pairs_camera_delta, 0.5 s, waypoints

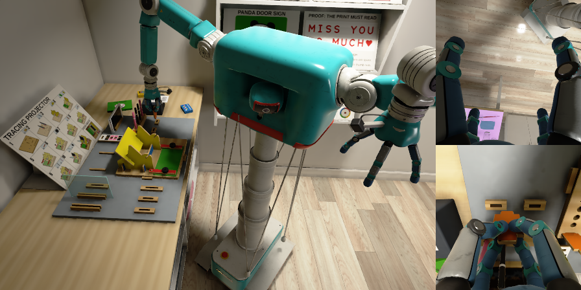R -328 -184 1387, -3 78 63, -73 41 -54, 6, tips 0 -9 121, 10 0 122, 0 10 122, -9 0 122. L 352 39 593, -2 77 63, -78 -41 47, 126, tips 0 73 123, 73 0 123, 0 -73 123, -73 0 123. Base. Camera 862, 2 -77 -63

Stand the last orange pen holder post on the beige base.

R: position x=+18 y=+81 z=-87 rotation rx=+0.5 ry=+1.4 rz=+0.5 grip=-6 thumb thumb_x=+0 thumb_y=+18 thumb_z=-12 index index_x=-29 index_y=+0 index_z=-22 middle middle_x=+0 middle_y=-28 middle_z=-22 ring ring_x=+26 ring_y=+0 ring_z=-20 | L: position x=+0 y=+0 z=+0 | base forward=+0 left=+0 turn_left=+0.0
